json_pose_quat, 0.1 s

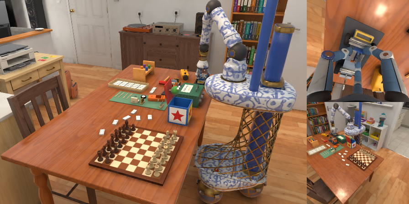R 300 -284 63, -2 0 -100, 99 -16 -2, 31, tips 0 -23 146, 20 12 146, -20 12 146. Base. Camera 59 1514 760, 30 -84 -46, -94 -34 0
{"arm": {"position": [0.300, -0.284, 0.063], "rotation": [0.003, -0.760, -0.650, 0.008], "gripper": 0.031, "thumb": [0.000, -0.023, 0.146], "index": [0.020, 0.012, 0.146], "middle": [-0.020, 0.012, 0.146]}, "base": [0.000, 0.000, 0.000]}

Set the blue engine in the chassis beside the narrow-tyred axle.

{"arm": {"rotation": [0.005, -0.760, -0.649, 0.008], "gripper": 0.016, "thumb": [0.000, -0.016, 0.143], "index": [0.010, 0.007, 0.141], "middle": [-0.011, 0.007, 0.142]}}
